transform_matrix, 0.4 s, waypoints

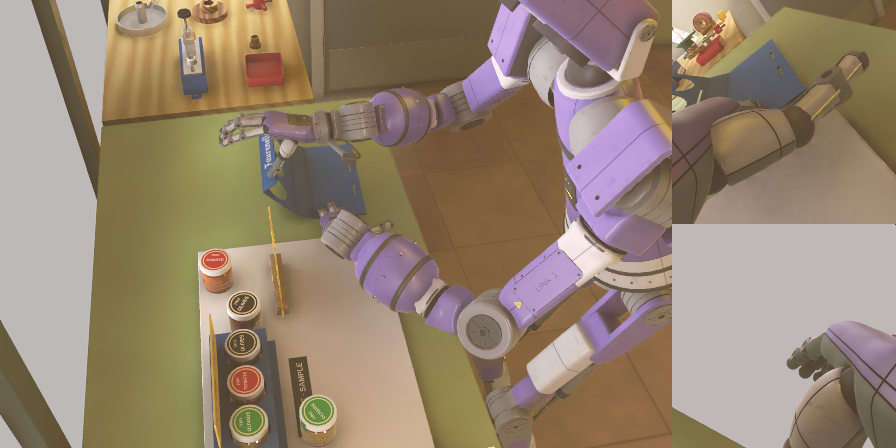R 589 -228 164, 74 -1 -67, 67 -2 74, 96, tips 15 -15 122, 21 110 122, 4 110 123, -12 111 120. L 422 -126 -20, 2 -12 -99, 2 99 -12, 72, tips 109 -60 58, 25 -139 102, 4 -154 101, -16 -140 103. Base. Camera 584 834 1069, -11 -69 -72, -99 15 1
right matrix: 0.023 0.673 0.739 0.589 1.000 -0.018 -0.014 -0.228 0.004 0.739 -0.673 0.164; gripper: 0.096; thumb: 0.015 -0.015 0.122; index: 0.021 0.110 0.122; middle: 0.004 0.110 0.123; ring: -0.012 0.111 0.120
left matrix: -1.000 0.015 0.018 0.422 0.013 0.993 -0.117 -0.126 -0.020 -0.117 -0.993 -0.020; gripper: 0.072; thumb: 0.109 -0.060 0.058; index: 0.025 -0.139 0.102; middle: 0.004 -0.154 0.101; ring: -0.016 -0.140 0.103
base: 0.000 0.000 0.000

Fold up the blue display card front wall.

right matrix: 0.024 0.800 0.599 0.627 1.000 -0.021 -0.011 -0.229 0.004 0.599 -0.801 0.171; thumb: 0.016 -0.026 0.117; ring: -0.012 0.111 0.119
left matrix: -1.000 0.010 -0.005 0.421 0.010 1.000 -0.025 -0.120 0.005 -0.025 -1.000 -0.037; gripper: 0.057; index: 0.023 -0.127 0.113; middle: 0.005 -0.154 0.102; ring: -0.016 -0.127 0.114
